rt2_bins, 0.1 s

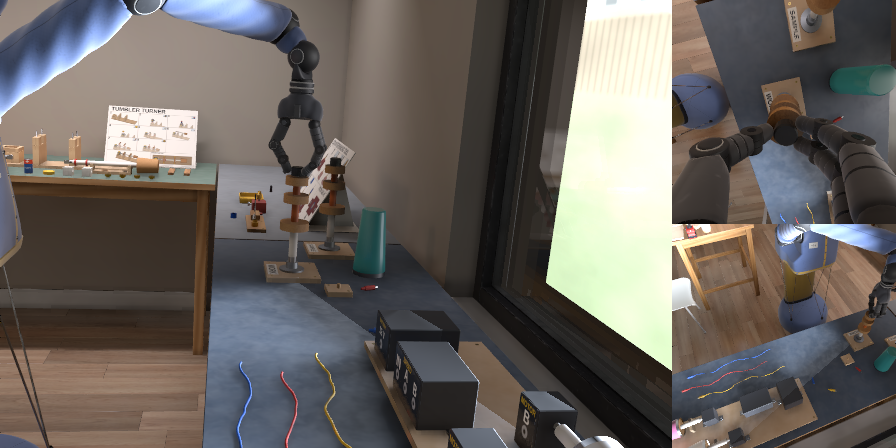R 869 -56 282, 0 0 -100, 96 -28 0, 27, tips 0 -25 177, 15 24 178, -15 24 179. Base. Camera 684 -1747 529, 17 96 -22, 99 -15 7

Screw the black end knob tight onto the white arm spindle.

0 128 127 128 128 128 167 193 128 128 128 128 128 128 128 128 128 128 128 128
